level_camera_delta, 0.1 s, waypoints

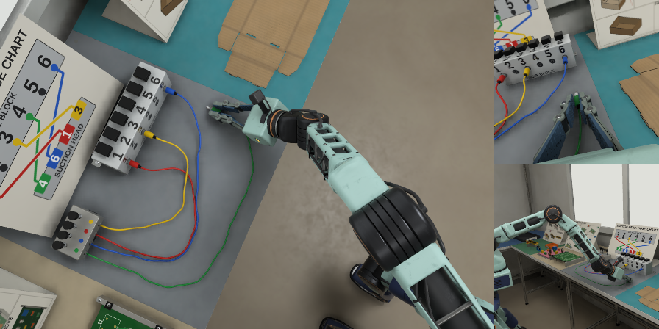R -77 1061 321, -74 58 34, 42 0 91, 12. Camera 1086, -1 99 17, 100 1 0

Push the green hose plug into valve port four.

R496475498499499499488
